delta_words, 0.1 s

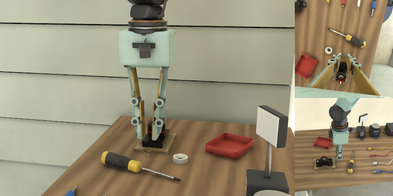R 3 309 895, 1 100 0, -97 1 23, 24. Camera 1234, 0 25 97, 100 0 0

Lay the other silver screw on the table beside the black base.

R right 3 up 42 away 11 tipaway 0 open 1
